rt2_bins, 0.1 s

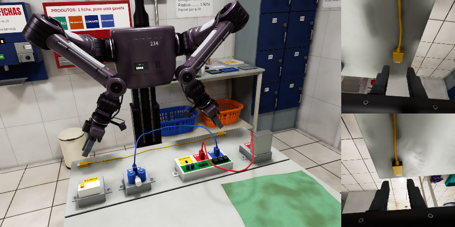R 369 -313 64, 2 -53 -85, 100 4 0, 31. L 344 254 63, -2 53 -85, -100 -4 0, 31. Base. Camera 1199 -199 520, -89 24 -39, 28 96 -5

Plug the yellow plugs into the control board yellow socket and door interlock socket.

0 128 127 125 124 127 128 184 128 129 125 132 129 128 184 128 128 128
